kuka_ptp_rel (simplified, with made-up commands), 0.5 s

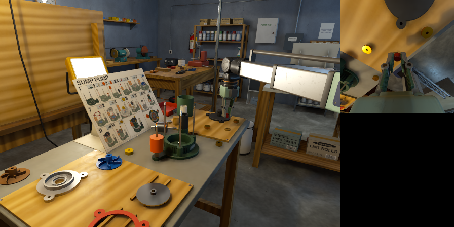R joints 40 91 167 163 0 -91 4, 654 -511 71, 0 0 -100, -70 -71 0, 16. Torso joints 667. Base. Camera 372 487 406, 49 -81 -32, -86 -52 2

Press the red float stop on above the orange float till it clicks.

PTP_REL {A1 -3.99, A2 7.38, A3 -5.4, A4 -5.3, A5 -0.11, A6 -7.34, A7 1.67}
GRIP(0.0)
